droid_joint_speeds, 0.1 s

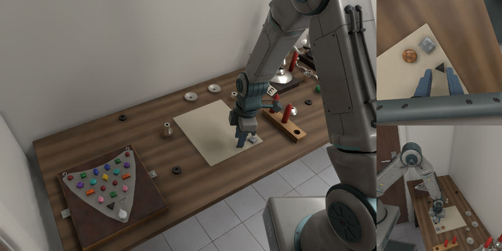R joints 72 39 -2 122 4 19 -80, 179 -403 39, 1 0 -100, -5 100 0, 27. Torso joints 517. Base. Camera 381 229 746, -4 -70 -71, -100 3 2

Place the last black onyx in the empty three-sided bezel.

[0.02, 0.05, 0.01, 0.01, 0.00, -0.05, -0.01, 0.75, 0.000, 0.000, 0.000, 0.00]
